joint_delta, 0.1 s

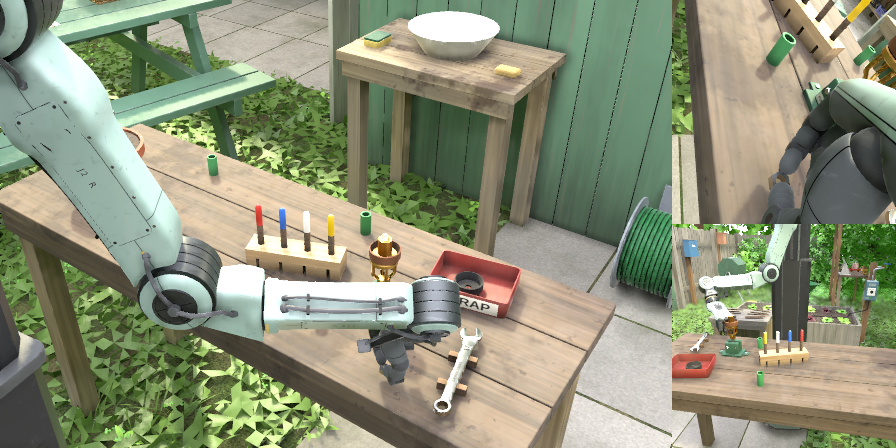R joints 61 15 73 36 -98 -103, 390 -323 32, 0 0 -100, 71 70 -1, 3, tips 22 38 129, 24 68 132, 8 52 80, -14 50 71. Torso joints 736. Camera -403 -672 911, 72 40 -56, 48 -88 -1

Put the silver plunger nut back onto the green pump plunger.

R483508565511445553497t501508496i501493496m500500497r500501497
